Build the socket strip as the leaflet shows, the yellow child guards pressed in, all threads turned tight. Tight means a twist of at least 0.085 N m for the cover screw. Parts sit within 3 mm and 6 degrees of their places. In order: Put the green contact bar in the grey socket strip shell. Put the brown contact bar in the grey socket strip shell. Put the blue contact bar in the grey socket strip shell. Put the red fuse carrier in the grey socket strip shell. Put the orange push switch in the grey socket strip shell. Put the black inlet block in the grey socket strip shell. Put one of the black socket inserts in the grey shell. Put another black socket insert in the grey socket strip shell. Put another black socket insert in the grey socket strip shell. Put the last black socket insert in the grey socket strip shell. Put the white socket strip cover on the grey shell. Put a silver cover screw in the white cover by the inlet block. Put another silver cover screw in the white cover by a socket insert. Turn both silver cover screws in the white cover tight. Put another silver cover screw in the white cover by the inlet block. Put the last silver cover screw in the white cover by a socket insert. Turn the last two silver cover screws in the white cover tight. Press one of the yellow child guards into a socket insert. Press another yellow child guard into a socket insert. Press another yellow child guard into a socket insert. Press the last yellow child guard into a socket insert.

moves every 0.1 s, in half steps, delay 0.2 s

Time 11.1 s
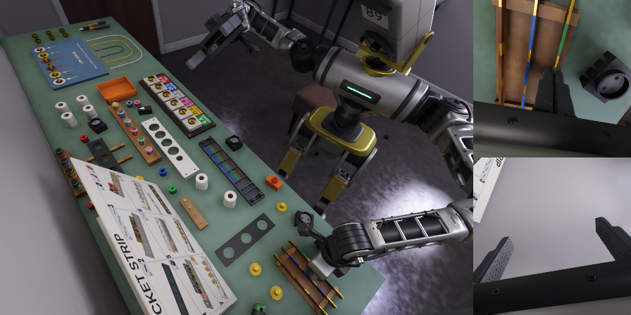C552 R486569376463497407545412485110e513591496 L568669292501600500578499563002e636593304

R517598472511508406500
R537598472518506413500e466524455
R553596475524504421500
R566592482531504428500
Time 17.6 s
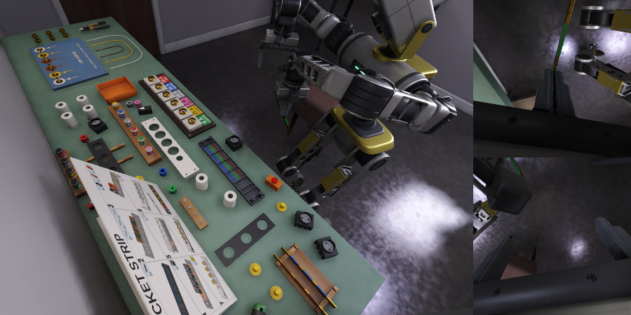C552 R548624462500600500400500509110e557579533 L558649426500600500599500512002e577575359

B536499460
R497502503 B546498448
B554497438
L499500501 B560496431
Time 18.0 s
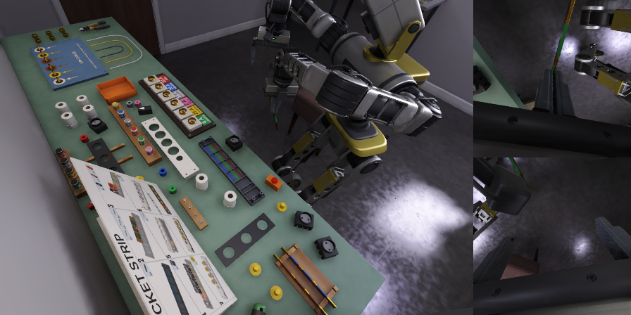C552 R538623468500600500402500520110e555579537 L544649431500600500600500501002e556575363

B563496427
B564495426
B563496428
B559496433
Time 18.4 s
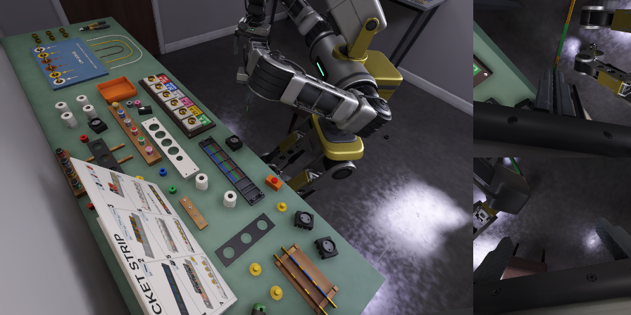C552 R521624483500600500408500540110e552579547 L519649445500600500598500480002e516575376

B552497440
B543497450
B533499462
B521499475
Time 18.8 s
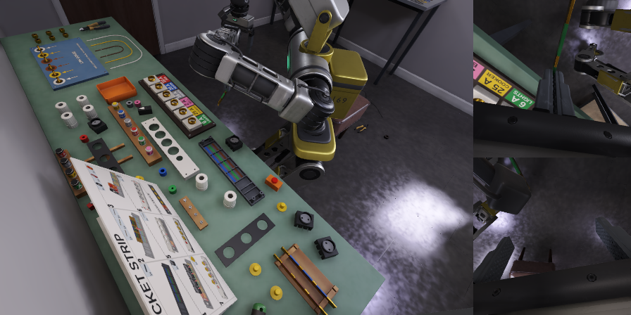C552 R509624498500600500417500556110e552579556 L500649462500600499593500463002e485575394

B509500489
R503500497 L503498497 B501500502
B499500513
R499500499 B500500522
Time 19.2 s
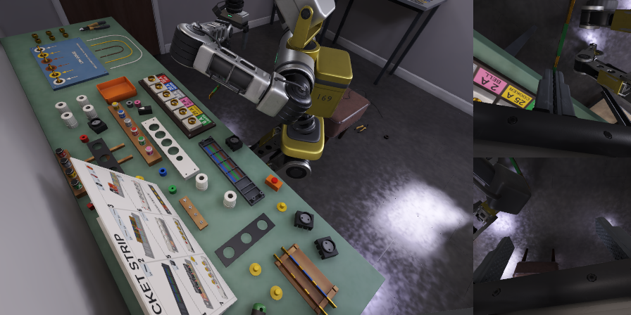C552 R506624502500600500420500560110e551579558 L497649466500600499591500459002e478575399

R497500500 B501500530
B501500539
L499500499500498500500 B501500547
R499500499 B501500554
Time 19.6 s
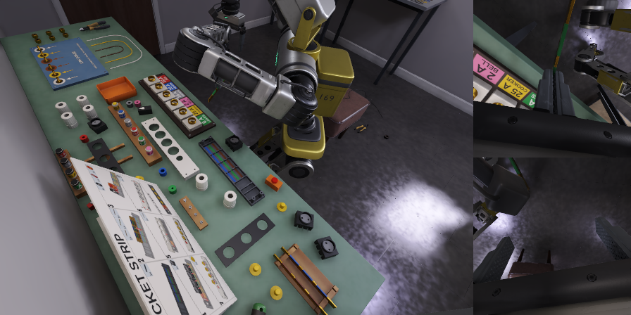C552 R500624496500600500415500552110e540579556 L494649459500600500594500467002e481575391

B502500561
R499500499500498500500 B502500567
B501500572
B501501576
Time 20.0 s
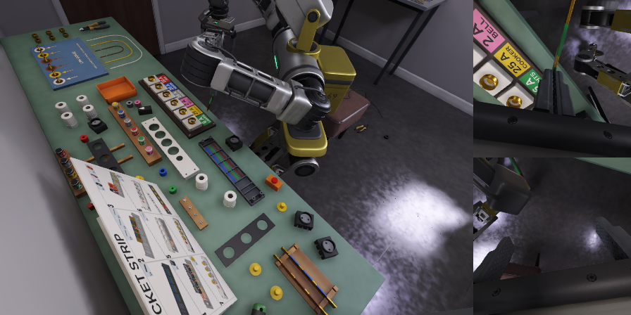C552 R489624482500600500407500536110e518579548 L489649445500600500599500485002e489575376

L501498499 B501501579
B501500581
B501500582
B502500582
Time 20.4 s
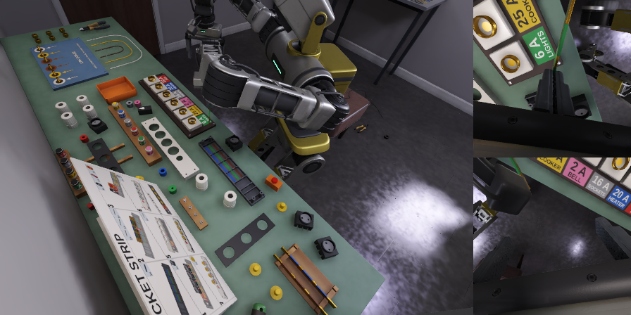C552 R479624462500600500401500513110e491579532 L488649425500600500600500509002e504575358

B502500580
B501500578
B501500575
B501500571
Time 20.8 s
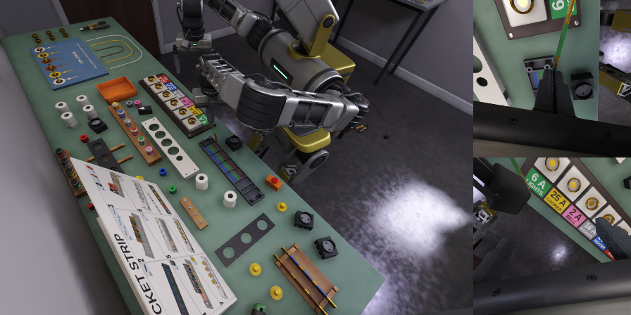C552 R474624439500600500401500488110e469579510 L491649406500600500595500532002e523575344

B501500566
B501500560
B501500553
B501500545
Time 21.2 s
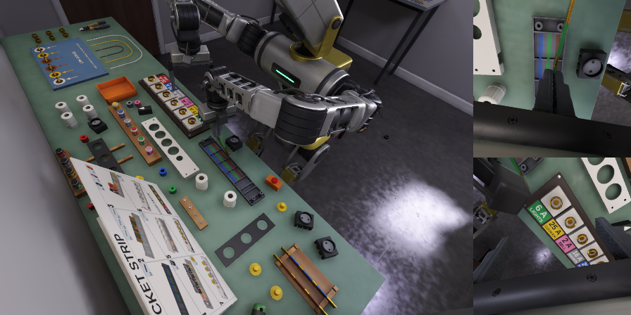C552 R474624420500600500405500469110e454579489 L498649391500600500586500551002e541575337

R500500503 L499500501 B500500537
B500500529
L500500503 B500500520
B501500510
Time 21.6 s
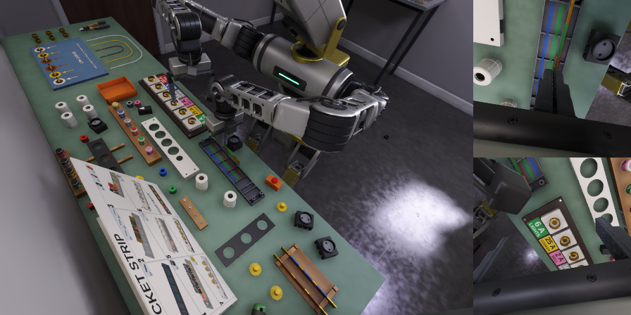C552 R476624409500600500409500458110e448579475 L503649383500600500580500560002e552575334

R499500501500502500500
hold
hold
hold
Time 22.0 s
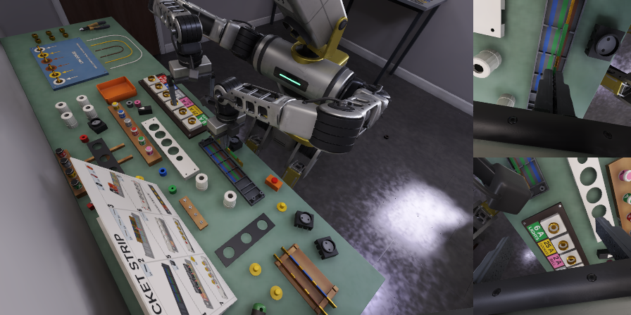C552 R476624407500600500410500457110e447579473 L503649381500600500579500562002e553575334

hold
L497518503
L496536504500502500500
L497554506
L499562501
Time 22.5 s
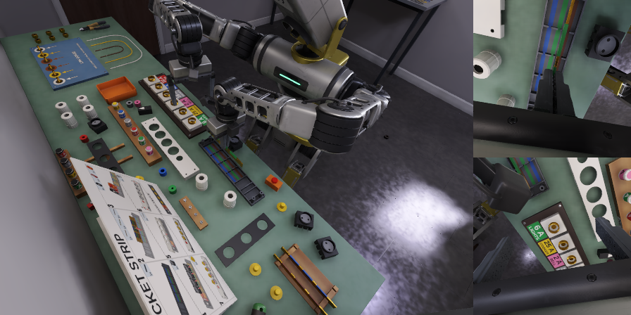C552 R476624407500600500410500457110e447579473 L503652382500600500579500562002e552577334

L500554500
L500540500
L500520500
L500506500
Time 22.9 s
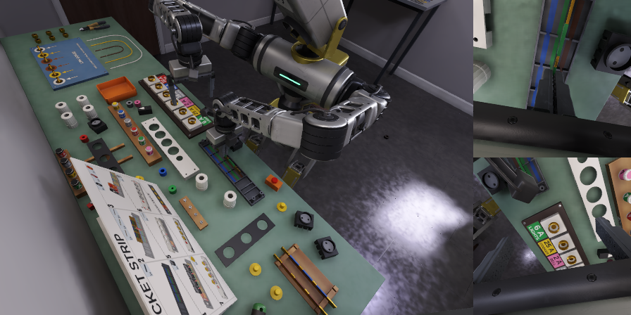C552 R476624407500600500410500457110e447579473 L503663382501600500579500561002e549584334

hold
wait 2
L503498497
L505498494e504492498
L504500496
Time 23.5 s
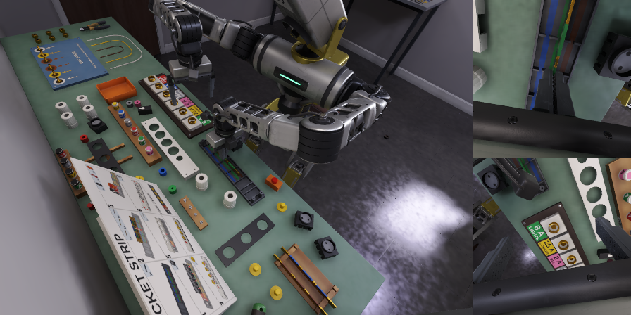C552 R476624407500600500410500457110e447579473 L503665382500600500579500561002e550584334

L501502499
L500506500
L500510500
L500512500
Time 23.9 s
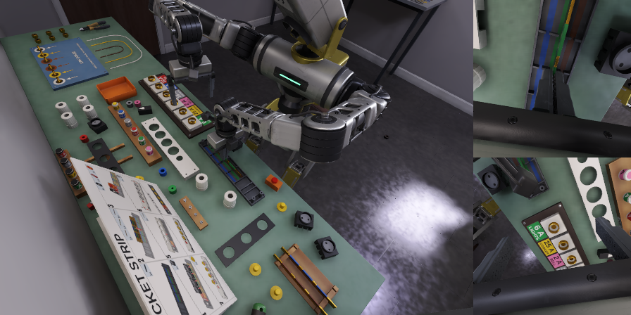C552 R476624407500600500410500457110e447579473 L503665382500600500579500561002e550584334

L500512500
L500500500
hold
hold
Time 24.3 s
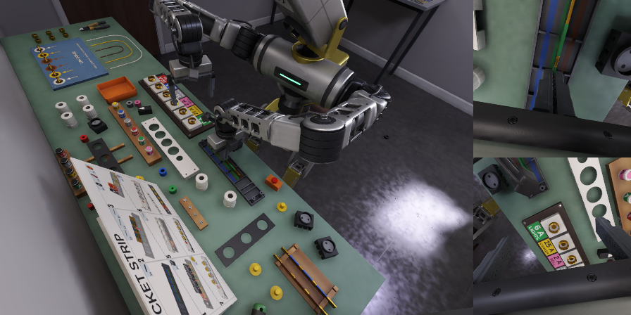C552 R476624407500600500410500457110e447579473 L503666382500600500579500561002e550584334

hold
hold
hold
L500494500
L500490500
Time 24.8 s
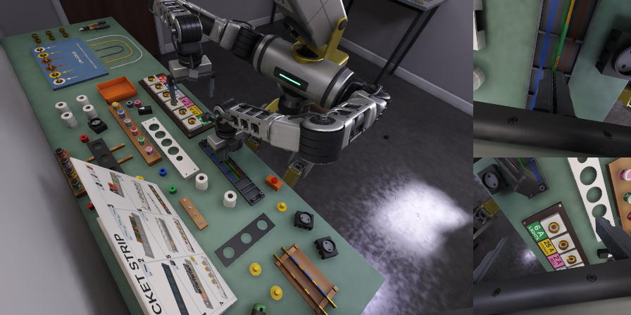C552 R476624407500600500410500457110e447579473 L503666382500600500579500561002e550584334

L500490500
L500496500
hold
hold
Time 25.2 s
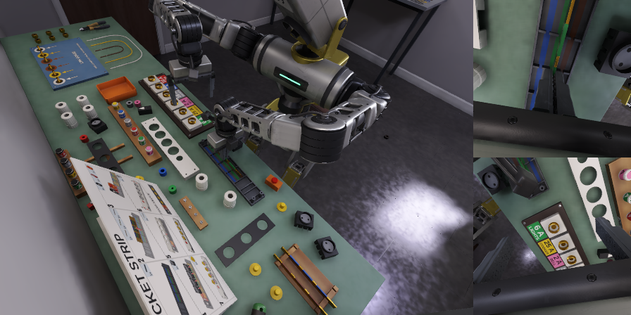C552 R476624407500600500410500457110e447579473 L503665382500600500579500561002e550584334

hold
L499502499501500501500
hold
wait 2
L499498501
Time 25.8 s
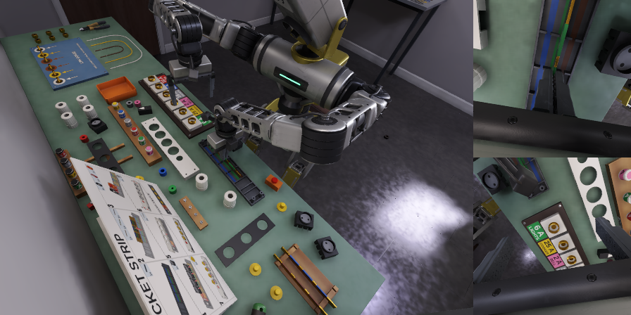C552 R476624407500600500410500457110e447579473 L503665381500600500579500561002e550584333

L497498503501502501500
L497500506
L499506504
L501508499
L504504493
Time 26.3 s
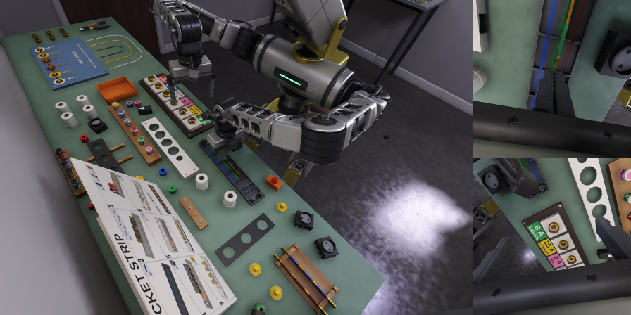C552 R476624407500600500410500457110e447579473 L503665382499600501580500560002e550584334

L505502491
L504502496499500499500
L501506499497500497500
L500506500
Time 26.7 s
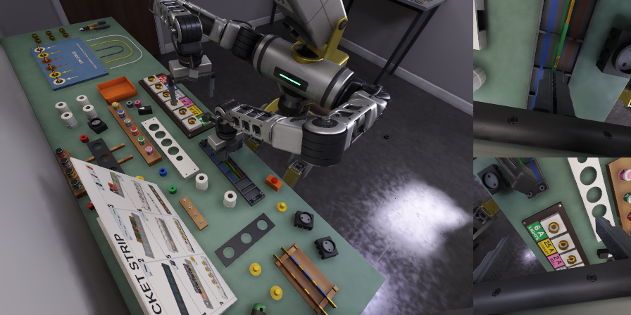C552 R476624407500600500410500457110e447579473 L504666381499600501580500560002e551585333

L499506501
L499508501
L500508500
L500504500
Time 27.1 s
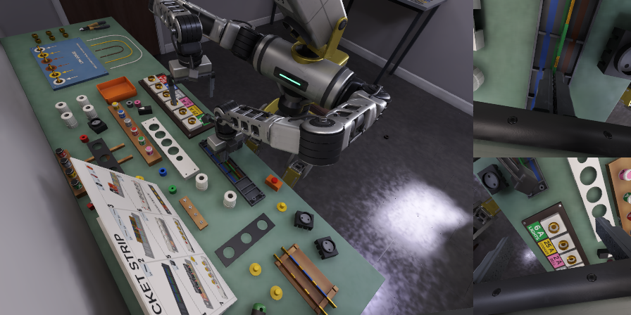C552 R476624407500600500410500457110e447579473 L503668381500600500580500560002e550586334

L500502500
hold
hold
L500500500500500500511
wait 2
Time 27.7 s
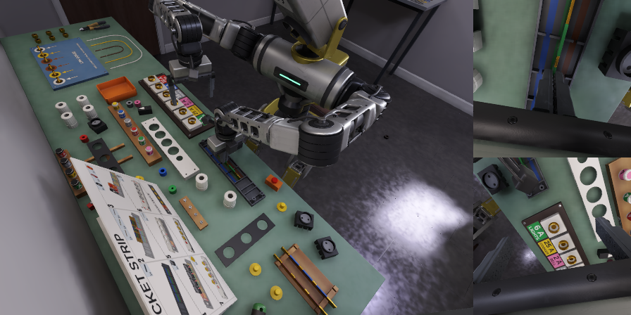C552 R476624407500600500410500457110e447579473 L503668381500600500580500560011e550586333

hold
L500490500
L500470500
L504448493
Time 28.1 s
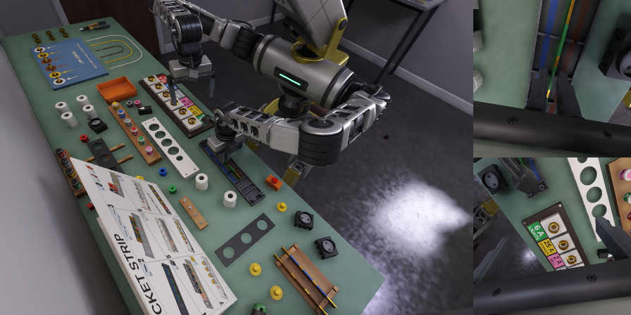C552 R476624407500600500410500457110e447579473 L503668381500600500580500560013e550586333

L512430478e531458485
L525434452500500500507e551458471
L540456422e573472453
L553478402
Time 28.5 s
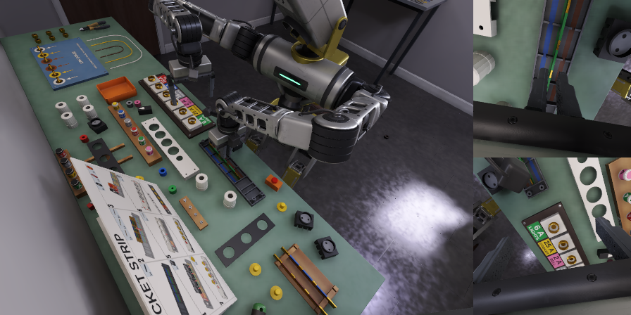C552 R476624407500600500410500457110e447579473 L506655376500600500580500560020e557578330

L557492395500498500500
L557498392
L557500392e596506464
L557500392e595506474
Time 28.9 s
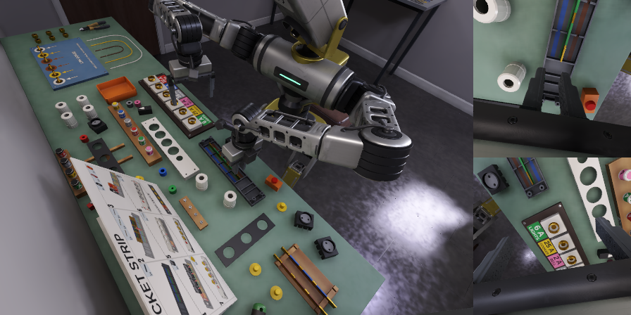C552 R476624407500600500410500457110e447579473 L518652354499600500579501561020e577578318

L556500393e593510480
L557500392499498499500e587514486
L557500392e582516491
L557500392e576516497
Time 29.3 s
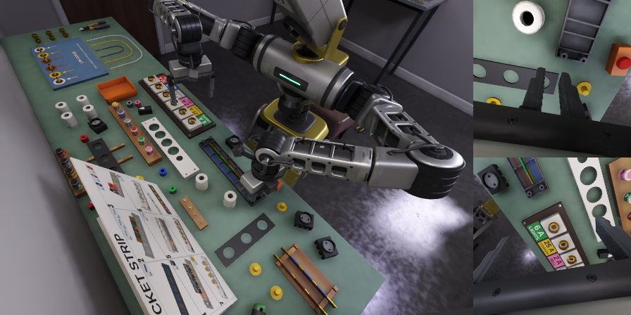C552 R476624407500600500410500457110e447579473 L530652331500600500579500561020e598580313

L557500392e565518500
L556498393e557514504
L556500393500498500500e545514504
L553504396e537512504
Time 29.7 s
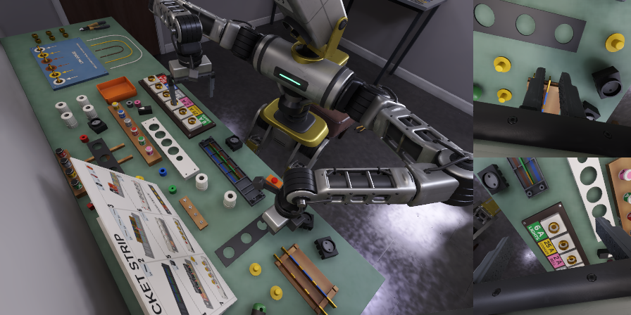C552 R476624407500600500410500457110e447579473 L543652307500600500579500562020e613584313

L549510403
L541520421
L530534441
L518542463
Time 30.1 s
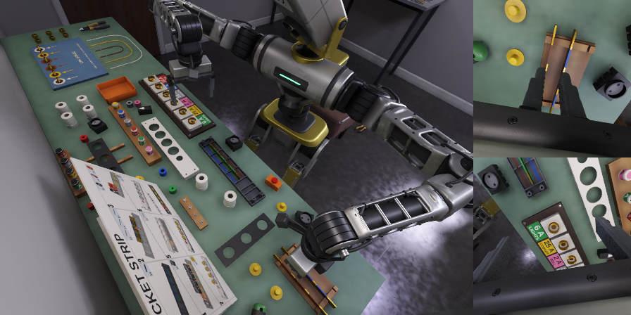C552 R476624407500600500410500457110e447579473 L553654287500600501578500562020e619587313

L509540484
L503530497
L499514501
hold
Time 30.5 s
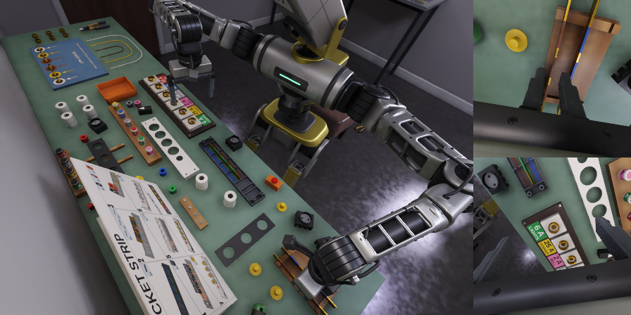C552 R476624407500600500410500457110e447579473 L556662282500600500578500562020e619590313

hold
hold
L500512500
L499524501
L500528500
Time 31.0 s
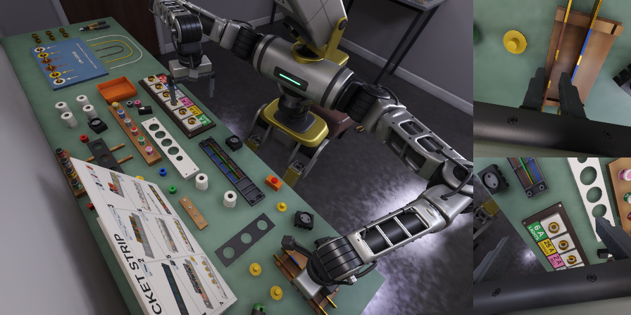C552 R476624407500600500410500457110e447579473 L556663282500600500578500562020e619591313

L501524501
L501516501
hold
L500500500
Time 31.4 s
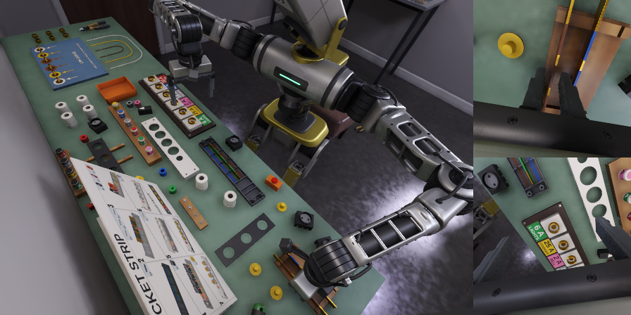C552 R476624407500600500410500457110e447579473 L556668282500600500578500562020e618593312

L500498500500500500480
hold
hold
hold
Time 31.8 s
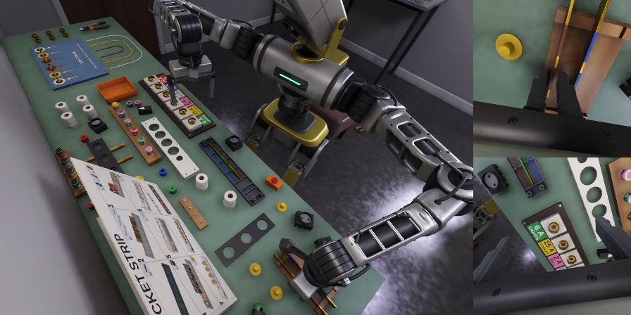C552 R476624407500600500410500457110e447579473 L556668282500600500578500562002e618593312

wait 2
L500478500e497486500
L499454501
L495428509
L491416519
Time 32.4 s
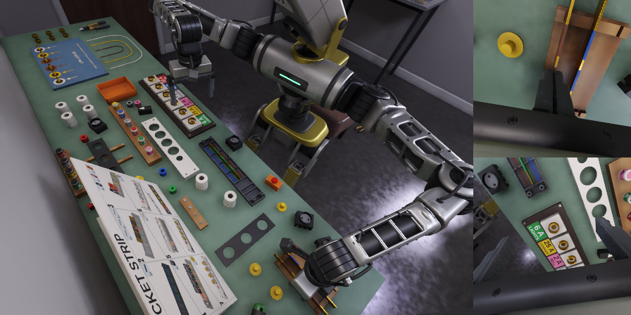C552 R476624407500600500410500457110e447579473 L556664282500600500578500562002e619590313

L475430550
L459456585e487474502
L449478605e476476499
L446492611e465480497
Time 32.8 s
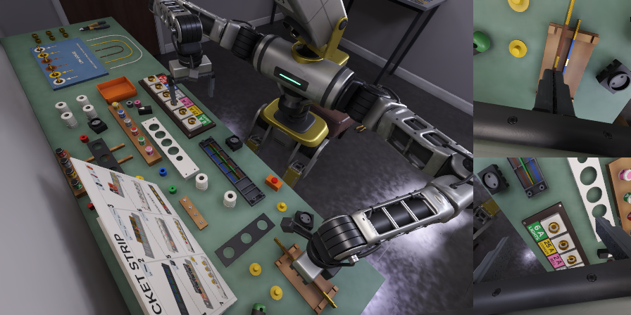C552 R476624407500600500410500457110e447579473 L551650293500600499578500562002e619585314

L445500612503502500500e455482496
L445500612e443482496
L446500614e435482500
L446500614e427482503
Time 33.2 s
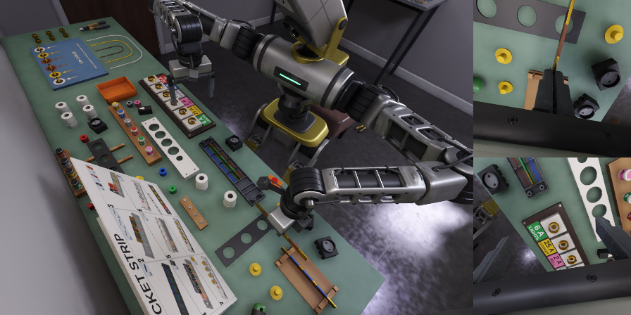C552 R476624407500600500410500457110e447579473 L539649317500600500579500562002e609581313

L445500612500500500500e417482507
L445500612e408482513
L446500614500502500500e405482520
L445500612e399486529
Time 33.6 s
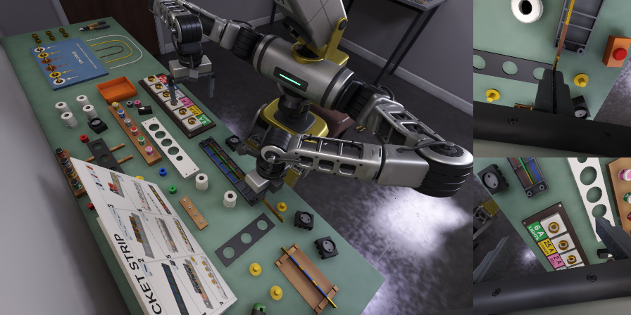C552 R476624407500600500410500457110e447579473 L527649342501600500579500562002e591576315

L445502612e398488539
L446502611e401490547
L450506604
L454512594501502501500
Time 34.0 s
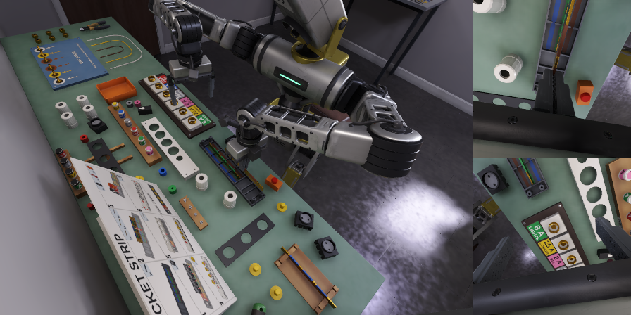C552 R476624407500600500410500457110e447579473 L515649366501600499579500561002e569574323

L464522573
L475530550
L485544527
L493552510e479522511
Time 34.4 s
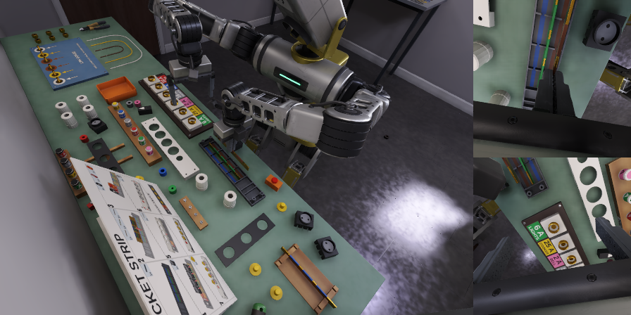C552 R476624407500600500410500457110e447579473 L507653382501600500580500560002e554576333

L499550504
L500538500
L501522499
hold
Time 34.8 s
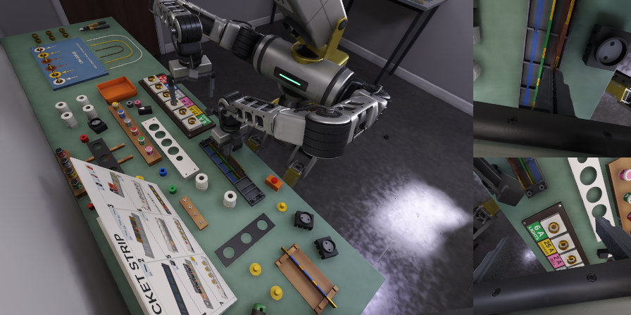C552 R476624407500600500410500457110e447579473 L506663384500600500580500560002e551581334

L500500500
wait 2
L500502500
L500504500
L500508500
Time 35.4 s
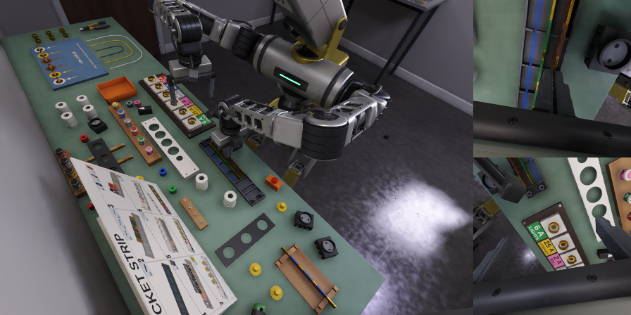C552 R476624407500600500410500457110e447579473 L506665384500600500580500560002e550582334

L500510500
L500512500
L500512500
L500510500
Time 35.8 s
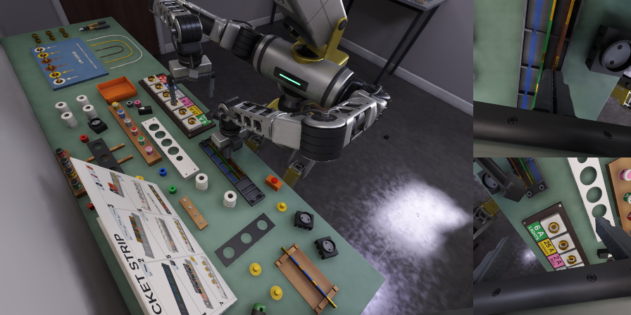C552 R476624407500600500410500457110e447579473 L506667384500600500580500560002e550583334

L500506500
hold
hold
L503500500
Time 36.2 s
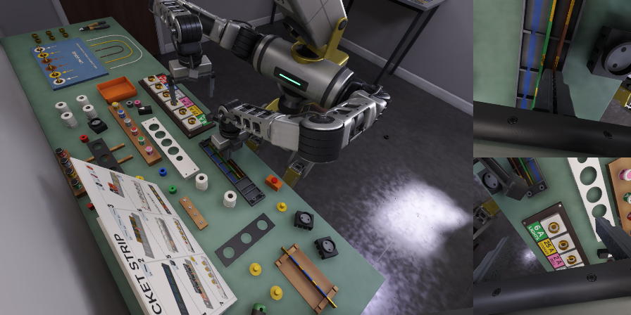C552 R476624407500600500410500457110e447579473 L506668384500600500580500560002e550584334

L504500501500500500511
hold
hold
hold
L500498500
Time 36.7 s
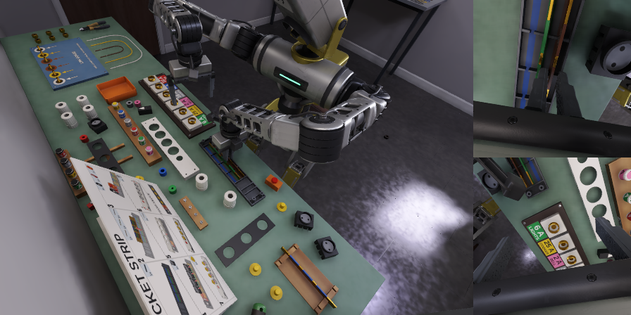C552 R476624407500600500410500457110e447579473 L507668384500600500580500560013e550584334

L500480500
L501458499
L508438486e526460489
L519430468500500500507
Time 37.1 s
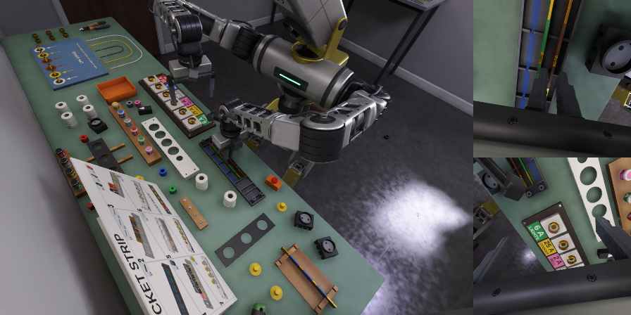C552 R476624407500600500410500457110e447579473 L507665384500600500580500560013e551582334

L535444439
L551468413
L559488399500498500500e597496443
L560496395e603496451
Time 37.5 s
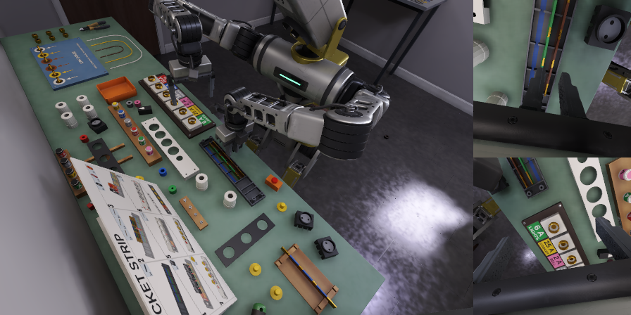C552 R476624407500600500410500457110e447579473 L512653374500600500580500560020e565575325

L560500395
L560500395
L560500395
L560500395e601512485
